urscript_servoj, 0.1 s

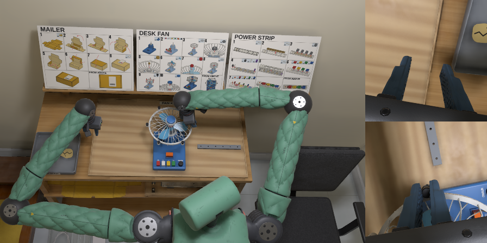R joints 122 19 -105 111 -65 97 -5, 601 34 207, 0 -35 -94, -100 -1 0, 11. L joints 107 87 -87 122 102 -107 -149, 542 531 199, 0 0 -100, 10 100 0, 40. Torso joints 507. Camera -361 220 1762, 53 -7 -85, -2 -100 7
servoj([2.1299, 0.3288, -1.8320, 1.9446, -1.1286, 1.6851, -0.0853]) # right
rq_move(229) # right
servoj([1.8756, 1.5196, -1.5108, 2.1275, 1.7721, -1.8668, -2.6042]) # left
rq_move(163) # left
set_torso([0.507])

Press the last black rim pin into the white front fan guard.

servoj([2.1188, 0.3323, -1.8376, 1.9528, -1.1425, 1.6704, -0.0800]) # right
rq_move(254) # right
servoj([1.8757, 1.5186, -1.5107, 2.1264, 1.7722, -1.8672, -2.6043]) # left
